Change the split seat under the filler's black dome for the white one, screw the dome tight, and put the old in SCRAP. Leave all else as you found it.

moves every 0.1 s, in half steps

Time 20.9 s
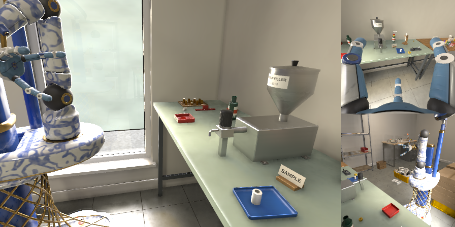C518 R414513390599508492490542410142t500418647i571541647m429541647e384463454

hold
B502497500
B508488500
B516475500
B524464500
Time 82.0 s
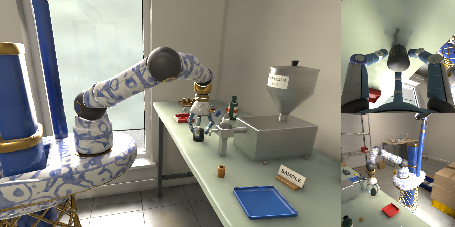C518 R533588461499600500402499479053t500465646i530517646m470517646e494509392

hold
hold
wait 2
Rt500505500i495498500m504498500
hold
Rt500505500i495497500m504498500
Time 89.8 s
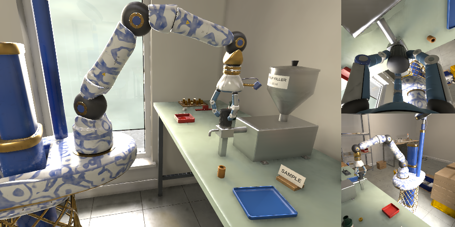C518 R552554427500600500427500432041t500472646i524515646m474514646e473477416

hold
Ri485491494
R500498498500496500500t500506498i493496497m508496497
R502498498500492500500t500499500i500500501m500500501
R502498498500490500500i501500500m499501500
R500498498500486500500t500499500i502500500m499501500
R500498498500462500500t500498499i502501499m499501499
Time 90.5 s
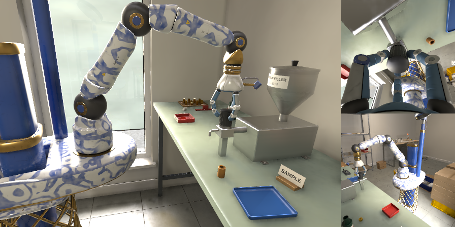C518 R552554427500600500432500427045t500470647i525515647m472515647e473477415

R498496498500432500500t500497500i503502500m498502500
R498496500500406500500t500495500i504502500m497503500
R500498500502390500500m498502500
R500500500502382500500t500498500i503501500m500501500e502506473
R500500500502380500500
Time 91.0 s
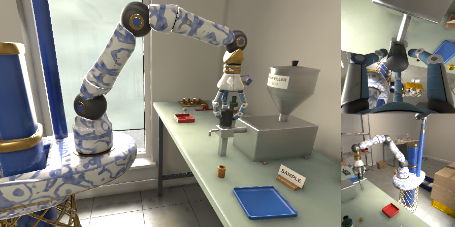C518 R552554427500600500508500400054t500465647i529517647m469517646e473478411

R500498500500382498500i501500500
R500500500500382500500
R500500500500382500500e506512472
R500500500502380500500
R500500500502380500500
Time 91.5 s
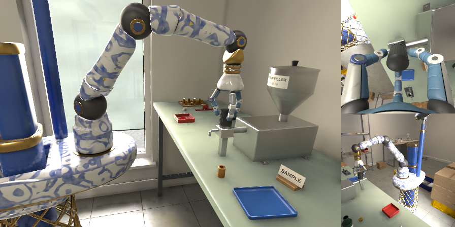C518 R552554427500600500586499450054t500465646i530518647m470517646e474480405

R500498500500382500500
R500500500500382500500e508516472
R500500500500380500500
R500500498500382500500
R500500500500382500500e508520470
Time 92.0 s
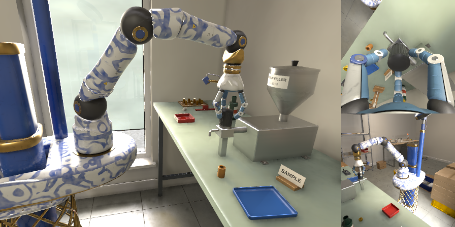C518 R552553427500600500579500561054t500465646i530517647m470517646e476484398

R500500500502382500500
R500500500502382500500
R500500500500382500500e511524473
R498500500500380500500
R500500500500380500500
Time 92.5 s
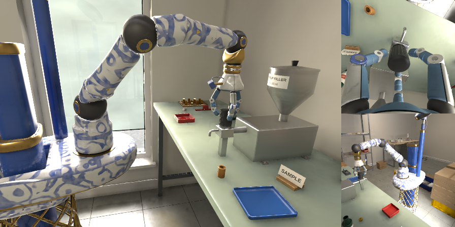C518 R552553427500600500485500599054t500465646i530517647m470517646e479490391

R500500500500382500500e513528475
R500500500502382500500
R500500500502390500500
R498500500500428498500
R500500502500470498500
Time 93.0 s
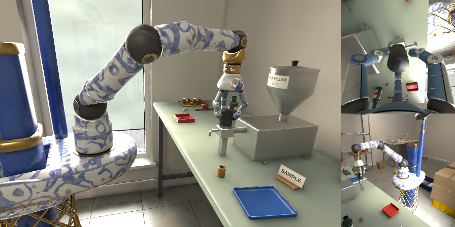C518 R552553427500600500411500546054t500465646i530517647m470517646e481496386

R500500500
hold
Rt500502500i498499500m502499500
R500500500500504500500t500505500i496498500m504498500
R500500500500506500500m504498500
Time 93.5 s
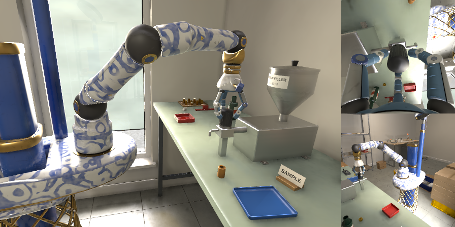C518 R552554427501600500411501545049t500468646i528516647m472516647e481496386

R500500500500508500500t500505500i496498500m504498500
R500500500500508500500t500505500i496497500m499500500
R500500500500514500500t500505500i496497500m499500500
R500498500500526500500t500501500i499499500m501499500e500500502
R500498500500562502500t500505498i493496497m508495497
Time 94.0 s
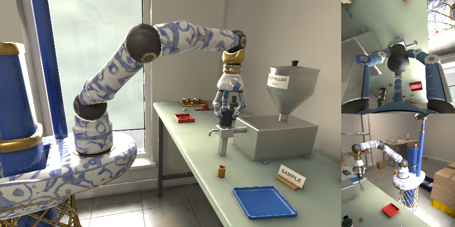C518 R552553427501600500420500559044t500471647i526514647m472516647e481495386

R500500500500600502500t500510496i486493494m515491495
R498500500498620500500t500513495i482491492m518489493
R500498500498624500500m516490493e487472525
R500498500500626500500
R500498500500626500500m515491494
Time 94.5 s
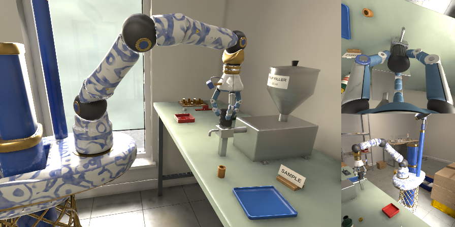C518 R552554427501600500514500599041t500473646i525513646m475515646e478489392

R502498500498624500500e492478528
R502498500500624502500
R502498500500626500500
R502498500498626500500
R502498498498624500500e493484526
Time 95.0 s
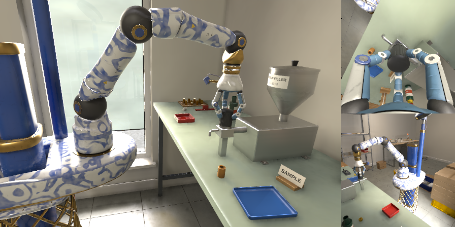C518 R552554427500600499595500531041t500473646i526513646m475515646e475483400

R502498498500624500500
R502498498500626500500i481493492
R502498498500626500500
R502498498498626500500e495492524
R501498496498624500500
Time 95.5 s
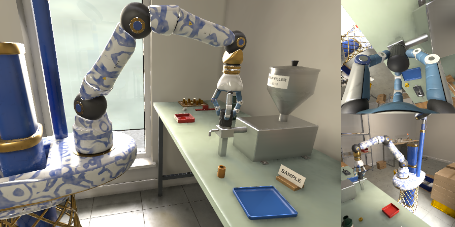C518 R552554427500600500569500427041t500472646i525513646m475514646e474480407

R501498496500624500500
R501498496500624500500
R499498496498624500500i482494493e498494521
R500498498498626500500
R500498498498626500500
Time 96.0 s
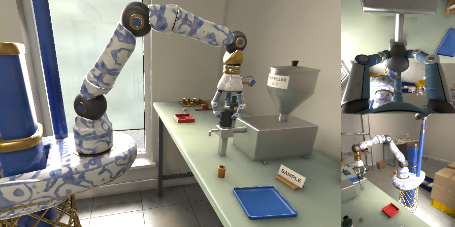C518 R552554427500600500464500407041t500472646i525513646m474514646e473478413

R500498498500616500500
R500498498500574500500
R500498498500530500500
hold
hold
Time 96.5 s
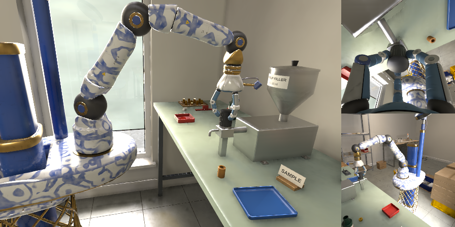C518 R552554427500600500427501431041t500472646i524514646m474514646e473477416

R498498498498496500500t500510496i488494495m513494495
R498498498498494500500t500503499i496498499m504498499
R500498498500492500500t500499500i501500500m500501500
R500498498500486500500t500499500i501501500m499501500
R498500500500462500500t500499500i502501500m499502500e501502487
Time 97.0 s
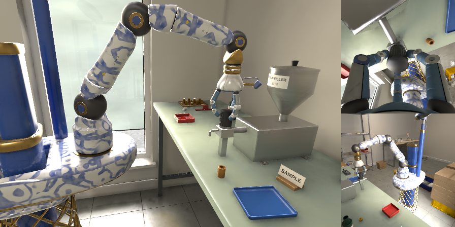C518 R552554427500600500434500425045t500470647i525514646m471514647e473477416

R498502502500432500500t500498500i502501500m499502500
R498502500500406500500t500495500i504502500m497503500
R498500500500390500500t500495500m498502500
R500500500502382500500t500497500i503502500
R500500500502380500500e504508472
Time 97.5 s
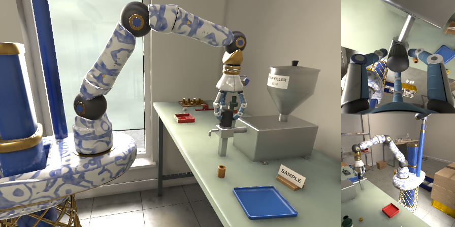C518 R552554427500600500519500402054t500465647i529517646m469517647e473478412

R500500500500380500500
R500498500500380500500
R500498500502382500500
R500500500502382500500e506512470
R500500500500382500500
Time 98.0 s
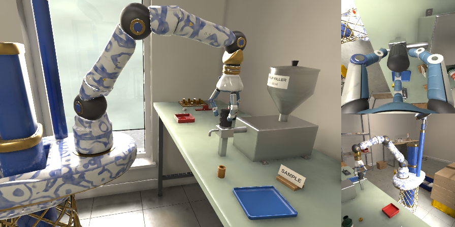C518 R552554427500600500595500470054t500465647i530517646m469517647e474480405

R500500500500382500500
R500500500500382500500e506514472
R500500500500380500500
R500500498502380500500
R500500500502382500500e508520470
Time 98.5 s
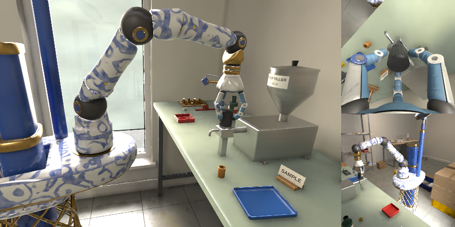C518 R552554427500600500572500569054t500465647i530517646m469517647e476484398

R498500500500382500500
R500500500500382500500
R500500500500380500500e512526471
R500500500500380500500
R500500500500382500500
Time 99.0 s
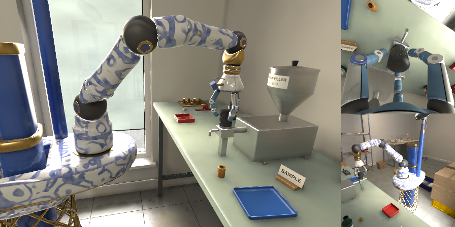C518 R552554427500600500474500597054t500465647i530517646m469517647e479490391

R498500500502382500500e513528473
R500500500502382500500
R500500498500388500500
R500500502500428498500
hold
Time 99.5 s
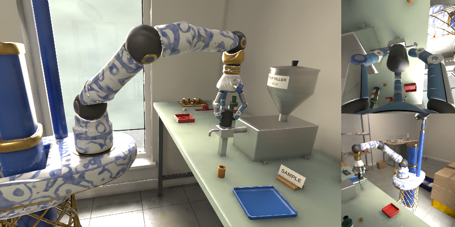C518 R552554427501600500410501544054t500465647i530517646m469517647e482496386

R500500500500496500500
hold
hold
R500500500500504500500t500503500i498499500m503499500
R500500500500506500500t500506500i496498500m505498500
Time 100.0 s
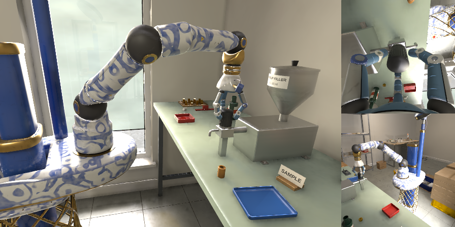C518 R552554427500600500411500545052t500466647i529517646m470517647e482496386

R500500500500506500500
R498498500500508500500t500506500i496498500m505498500
R500498500500514500500t500506500i496498500m505497500e500502498
R500500500500526500500t500501499i496498500m500500499
R500500500500562500500t500503499i499499500m502498499
